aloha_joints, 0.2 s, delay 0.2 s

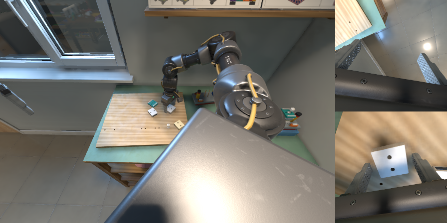R joints 87 68 -114 100 -64 -5 122, 424 -503 44, 0 0 -100, 1 100 0, 78. L joints 147 -5 -143 93 -27 55 -169, 518 57 411, 0 0 -100, 0 100 0, 110. Torso joints 831. Base. Head -52 50. Camera 98 -60 662, 39 -50 -77, -79 -62 0
[2.570, -0.084, -2.501, 1.620, -0.478, 0.951, -2.947, 1.00, 1.524, 1.179, -1.998, 1.744, -1.111, -0.095, 2.128, 0.71, 0.831, 0.000, 0.000, 0.000, -0.908, 0.878]

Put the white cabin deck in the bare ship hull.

[2.570, -0.084, -2.501, 1.619, -0.478, 0.951, -2.947, 1.00, 1.498, 1.171, -1.999, 1.727, -1.084, -0.102, 2.118, 0.71, 0.831, 0.000, 0.000, 0.000, -0.907, 0.878]
